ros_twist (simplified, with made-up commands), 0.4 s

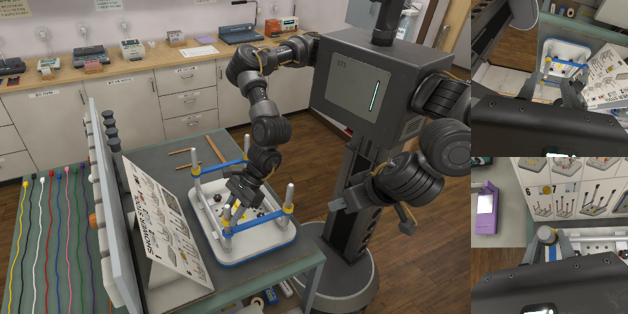R 634 43 199, 57 1 -82, 2 -100 0, 32. L 460 271 359, -9 -57 -82, 99 -16 0, 45. Base. Camera 937 552 876, -43 -67 -61, -84 54 -1

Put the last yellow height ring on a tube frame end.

right_twist: {linear: {x: 0.003, y: 0.000, z: -0.079}, angular: {x: 0.00, y: 0.00, z: 0.00}}
right_gripper: {position: 0.000}
left_twist: {linear: {x: 0.000, y: 0.000, z: 0.000}, angular: {x: 0.00, y: 0.00, z: 0.00}}
left_gripper: {position: 0.045}
cmd_vel: {linear: {x: 0.000, y: 0.000}, angular: {z: 0.000}}
